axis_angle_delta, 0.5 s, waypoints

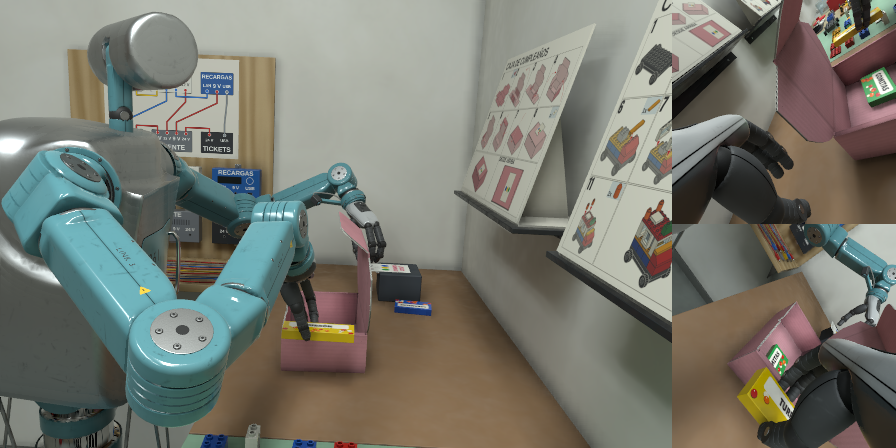R 411 -94 115, 26 -3 -96, 10 100 0, 35, tips 15 22 124, 21 72 125, 4 73 125. L 569 301 136, 8 -15 -99, -48 86 -17, 36, tips 15 -21 124, 21 -72 125, 4 -72 125. Base. Camera 371 -929 450, 10 98 -19, 100 -9 4

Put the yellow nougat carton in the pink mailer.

right position: 2.3 14.2 -0.5; rotation: 0.14 0.21 0.97 1.4; gripper: 2.0; thumb: 0.1 1.5 -0.3; index: 0.0 -1.0 -0.2; middle: 0.0 -0.5 -0.2
left position: 0.0 0.0 0.0; gripper: 3.6; thumb: 0.0 0.0 0.0; index: 0.0 0.0 0.0; middle: 0.0 0.0 0.0
base: 0.0 0.0 0.0
